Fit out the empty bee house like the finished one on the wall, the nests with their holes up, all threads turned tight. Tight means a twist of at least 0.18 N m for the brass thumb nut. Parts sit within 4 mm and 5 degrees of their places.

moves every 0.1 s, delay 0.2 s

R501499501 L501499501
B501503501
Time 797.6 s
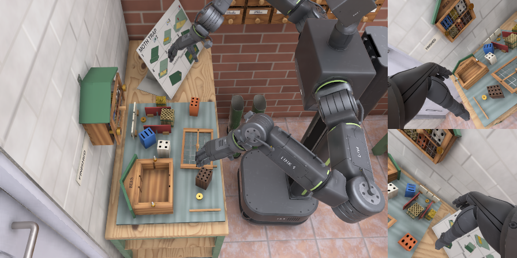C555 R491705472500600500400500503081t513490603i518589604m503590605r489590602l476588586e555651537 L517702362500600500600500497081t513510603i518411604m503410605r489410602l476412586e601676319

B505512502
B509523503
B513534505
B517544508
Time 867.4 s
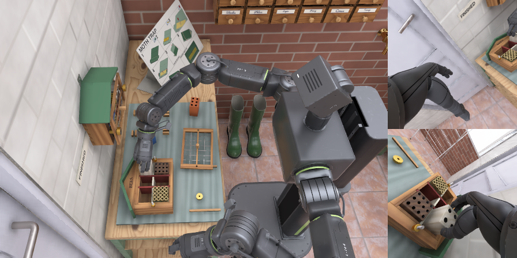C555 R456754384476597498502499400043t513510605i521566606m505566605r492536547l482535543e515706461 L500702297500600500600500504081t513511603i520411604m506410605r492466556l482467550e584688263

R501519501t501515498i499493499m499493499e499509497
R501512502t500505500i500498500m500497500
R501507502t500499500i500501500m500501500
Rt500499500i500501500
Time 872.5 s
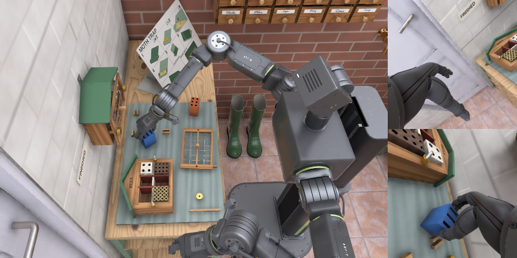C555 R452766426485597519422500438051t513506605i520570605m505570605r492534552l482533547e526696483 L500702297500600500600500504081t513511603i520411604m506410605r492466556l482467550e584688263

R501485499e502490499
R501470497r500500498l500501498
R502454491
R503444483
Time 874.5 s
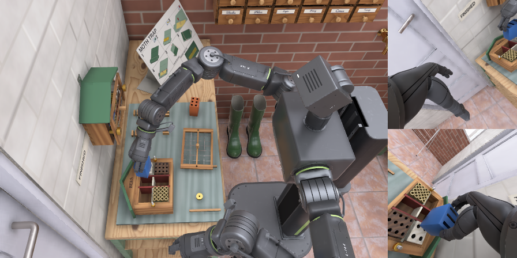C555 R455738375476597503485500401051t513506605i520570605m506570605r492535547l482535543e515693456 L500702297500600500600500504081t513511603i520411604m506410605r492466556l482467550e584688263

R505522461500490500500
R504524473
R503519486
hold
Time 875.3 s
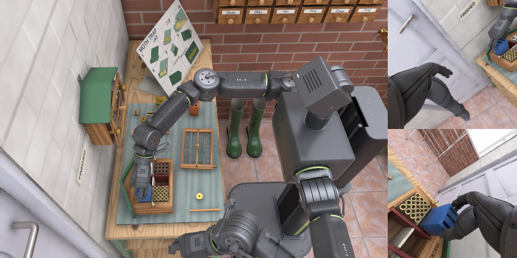C555 R456747358476597499503499400051t513506605i520570605m506570605r492535547l482535543e512703438 L500702297500600500600500504081t513511603i520411604m506410605r492466556l482467550e584688263

hold
R502500502501499501500
R502501502
R501503502
R501506502
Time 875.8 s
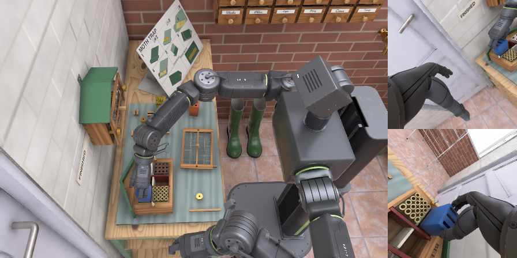C555 R457747358475597499504500400051t513506605i520570605m506570605r492535547l482535543e512703438 L500702297500600500600500504081t513511603i520411604m506410605r492466556l482467550e584688263

R501509501
R501507501
R501504501
hold
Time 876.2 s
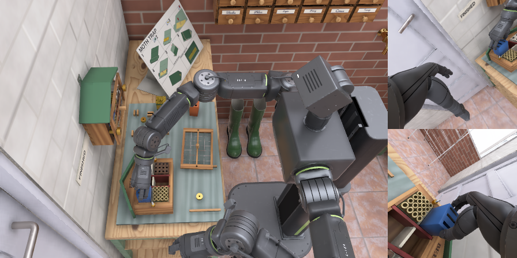C555 R456750358475597499504500400051t513506605i520570605m506570605r492535547l482535543e512704438 L500702297500600500600500504081t513511603i520411604m506410605r492466556l482467550e584688263

hold
hold
R502513501
R502526501e499512497
R502533501e500515498
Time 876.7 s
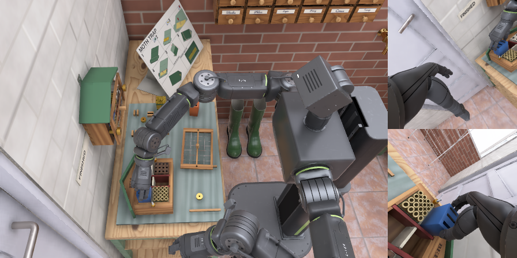C555 R456751358475597499504500400051t513506605i520570605m506570605r492535547l482535543e512705438 L500702297500600500600500504081t513511603i520411604m506410605r492466556l482467550e584688263

R502530501t501514499i500493500m499493499r500501499
R501520501t500505500i500498500m500498500r500501500
R501511501t500499500i500501500m500501500r500499500
Rt500499500i500501500m500501500r500499500
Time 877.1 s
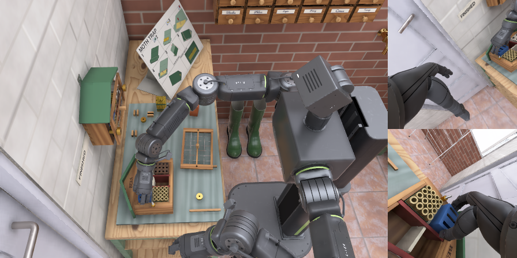C555 R457762358475597499504500400052t513506605i520570605m505570605r492536547l482535543e512710438 L500702297500600500600500504081t513511603i520411604m506410605r492466556l482467550e584688263

Rt500499500i500502500m500502500
Rt500498500i500503500m500502500
Rt500498500i500504500m500503500
Rt500498500i500504500
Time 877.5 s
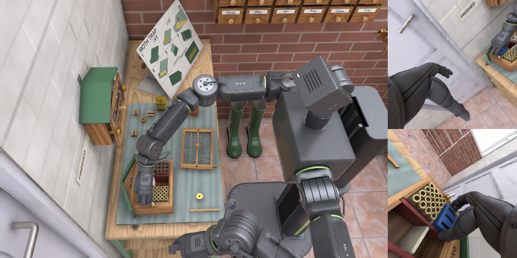C555 R456762358475597499504500400057t513503605i520572605m505573605r492535547l482535543e512710438 L500702297500600500600500504081t513511603i520411604m506410605r492466556l482467550e584688263

Rt499500500i500504500
R502493504t500501500
R502481509t500501500
R502472523500504500500t500502500i500499500m500499500r500499508l500498507
R503471542499513499500t500507500i500495500m500496500r500499507e504474545
R504479558497521497500t500502500i500499500m500499500r500500506e507471557
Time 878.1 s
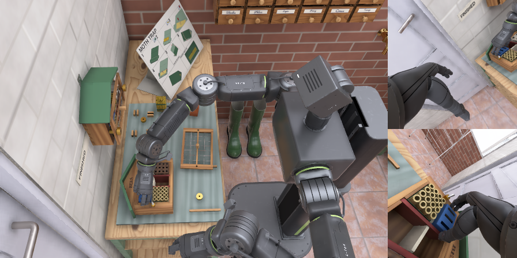C555 R457760359475597499504500400060t513503605i520576605m505574605r492535548l482535543e512708441 L500702297500600500600500504081t513511603i520411604m506410605r492466556l482467550e584688263

R505488569496527496500m500501500r500500502e513471564
R505495573496530495500t500498500e518475563
R505498573496532495500r500500501
R506499573496532495500
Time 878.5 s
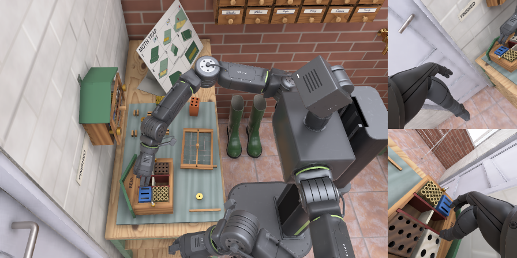C555 R458753378477597502481498402055t512506605i520574605m505573605r492534555l482533550e515698461 L500702297500600500600500504081t513511603i520411604m506410605r492466556l482467550e584688263

R506499573496532495500
R505499574496532496500e529486547
R505499574496532496500e530488543
R505499574496532496500
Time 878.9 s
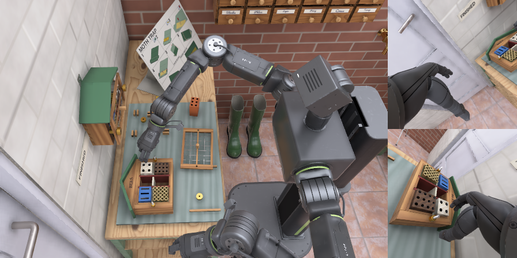C555 R459753399483598504451495413057t512505605i520574605m505574605r492534556l482533550e522694475 L500702297500600500600500504081t513511603i520411604m506410605r492466556l482467550e584688263

R505499574496532495500
R505500574497532495500
R504500574497532495500e530504532
R504500574497532496500e531509531
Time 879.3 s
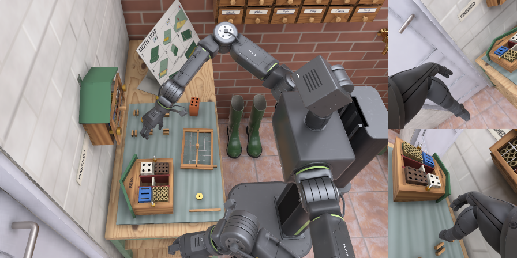C555 R461753426490599504420494440057t512505605i520574605m505574605r492534556l482533550e535691493 L500702297500600500600500504081t513511603i520411604m506410605r492466556l482467550e584688263

R504501574497532496500e530514529
R504503574497531496500
R504505574497529496500
R504509567498523497500
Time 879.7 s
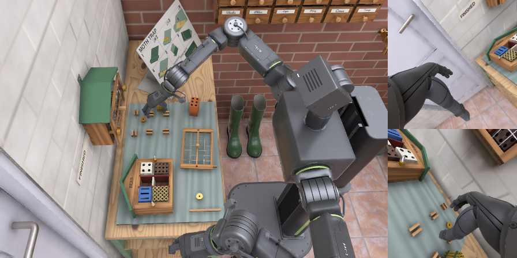C555 R462753450496600502404497473057t512505605i520574605m505574605r492534556l482533550e546695503 L500702297500600500600500504081t513511603i520411604m506410605r492466556l482467550e584688263

R504514554
R503514536
hold
R501504508
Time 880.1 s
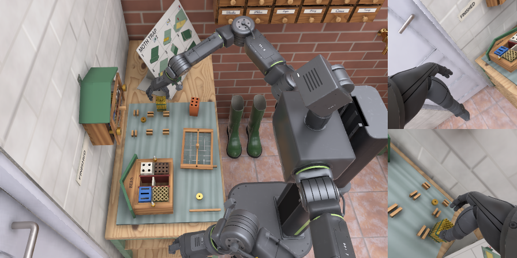C555 R464756470499600500400499496057t512505605i520574605m505574605r492534556l482533550e553700508 L500702297500600500600500504081t513511603i520411604m506410605r492466556l482467550e584688263

hold
hold
hold
hold
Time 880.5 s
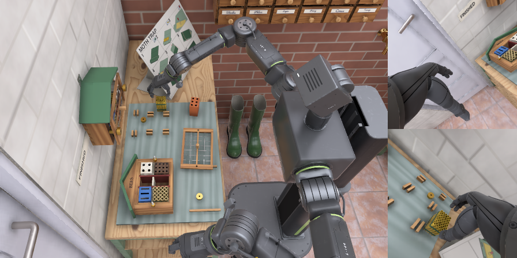C555 R464758474500600500400500497057t512505605i520574605m505574605r492534556l482533550e553700509 L500702297500600500600500504081t513511603i520411604m506410605r492466556l482467550e584688263

hold
R501499498
hold
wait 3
R501508500
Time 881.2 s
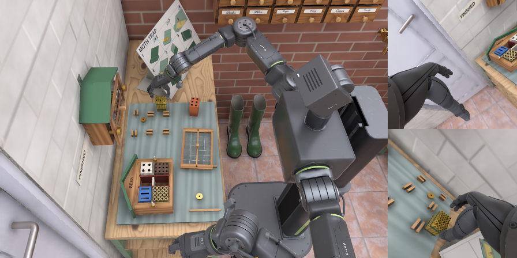C555 R464758473500600500400500497057t512505605i520574605m505574605r492534556l482533550e553700509 L500702297500600500600500504081t513511603i520411604m506410605r492466556l482467550e584688263

R500515500500500499500t500502500i500497500m500497500
R500520501t500505500i500495500m500495500
R500520501i500495500m500495500
R501514501t500504500i500495500m500495500
Rt500504500i500495500m500495500
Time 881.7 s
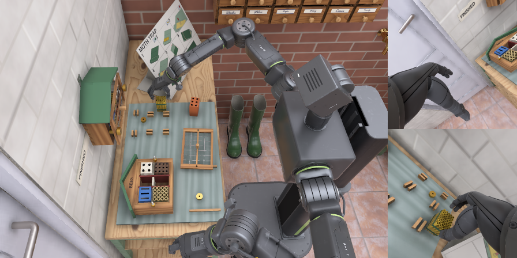C555 R464762473501600500400501497052t513507605i520572605m505571605r492534556l482533550e552701508 L500702297500600500600500504081t513511603i520411604m506410605r492466556l482467550e584688263

Rt500504500i500495500m500495500
Rt500504500i500495500m500495500
R501500500t500501500i500499500m500499500
Rt501508499i500497499m500497499r500500499
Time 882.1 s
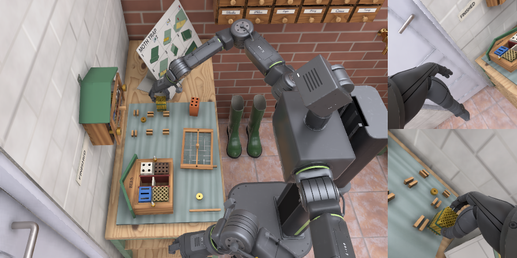C555 R464766473501600500400501497042t513511605i520566605m505566605r492534556l482533550e552702508 L500702297500600500600500504081t513511603i520411604m506410605r492466556l482467550e584688263

Rt501515498i500494499m500494498r500500497l501500498
Rt501519497i499492499m500492498
R501492499
R501479498t501519497i499490499m499490498r500500498l500500498
R500463494r500500498
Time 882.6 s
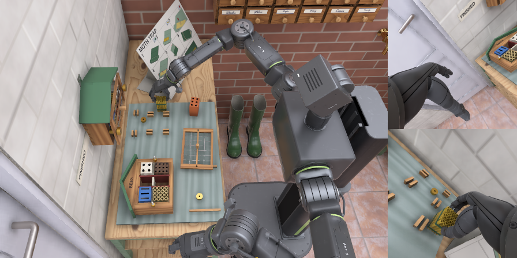C555 R464766473501600500400501497039t513513605i520565605m506565605r492534553l482533548e552702508 L500702297500600500600500504081t513511603i520411604m506410605r492466556l482467550e584688263

R500449487t501519496r500500498l500500498
R499444477
R499446465r500500498l501501498
R498454454
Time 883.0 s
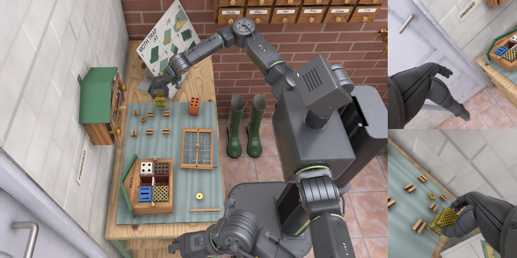C555 R463756472500600500400500497039t513513605i520564606m505564605r492534551l482533546e552700508 L500702297500600500600500504081t513511603i520411604m506410605r492466556l482467550e584688263

R497464445
R497475439r500501498l500500499e470478472
R496484435e468479468
R496492433e467482464
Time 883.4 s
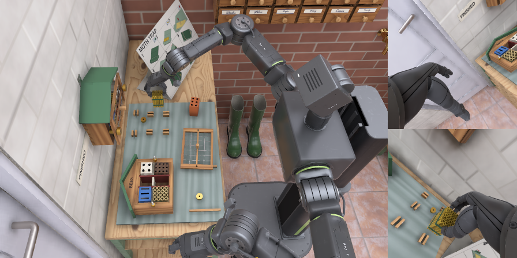C555 R462741458501600500400501497039t513513605i520564606m505564605r492534549l483534544e547694504 L500702297500600500600500504081t513511603i520411604m506410605r492466556l482467550e584688263

R496496432e466485460
R497499432e467488458
R497499432e468490455
R497500432499500501500e470492452
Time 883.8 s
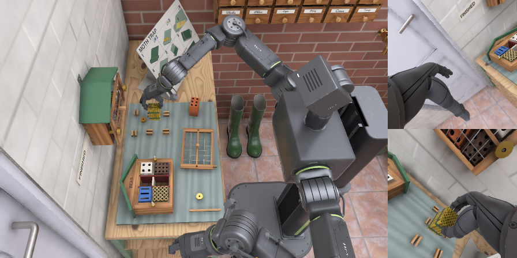C555 R460737434501600501400501497039t513513605i520564606m505564605r492534548l482534544e533686489 L500702297500600500600500504081t513511603i520411604m506410605r492466556l482467550e584688263

R497499432r499501499l500501499e472493449
R497500432e474495446
R496499432e477497444
R496500432e480500442
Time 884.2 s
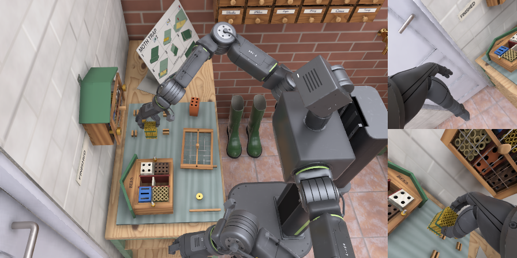C555 R459737411500600501400500498039t513513605i520564606m505564605r492535547l482535543e524683472 L500702297500600500600500504081t513511603i520411604m506410605r492466556l482467550e584688263

R497500433e483502439
R497506435e486508441
R497514440499499501500e488512442
R498522452
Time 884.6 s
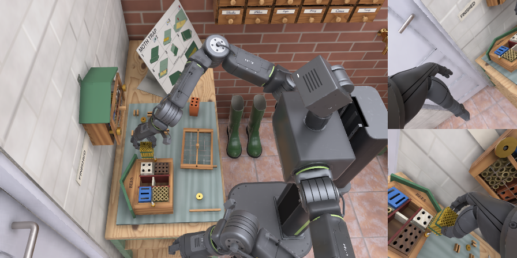C555 R457737388501600500400501498039t513513605i520564606m505564605r491535547l482535543e517684453 L500702297500600500600500504081t513511603i520411604m506410605r492466556l482467550e584688263

R499528469
R500525484
R500516494
hold
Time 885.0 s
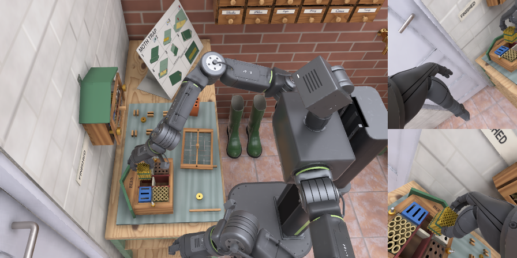C555 R456744373500600500400500497039t513513605i520564606m505564605r491535547l482535543e515689440 L500702296500600500600500504081t513511603i520411604m506410605r492466556l482467550e584688263

hold
hold
hold
hold
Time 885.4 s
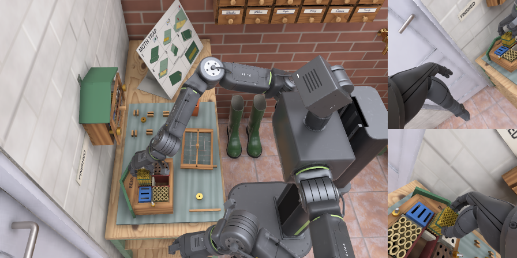C555 R456747372500600500400500497039t513513605i520564606m505564605r491535547l482535543e515690440 L500702297500600500600500504081t513511603i520411604m506410605r492466556l482467550e584688263

R501499502
R501499503
hold
hold
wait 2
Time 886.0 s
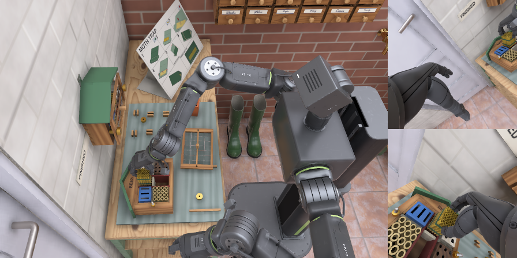C555 R456747372500600500400500497039t513513605i520564606m505564605r491535547l482535543e515690440 L500702297500600500600500504081t513511603i520411604m506410605r492466556l482467550e584688263

R501499502
R502499502500499500500
R502501502
R501503501
R501507501
R501509501
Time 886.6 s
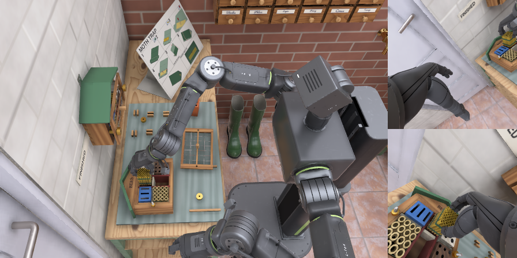C555 R456747372500600500400500496039t513513605i520564606m505564605r491535547l482535543e514690441 L500702297500600500600500504081t513511603i520411604m506410605r492466556l482467550e584688263

hold
R501504501
hold
hold
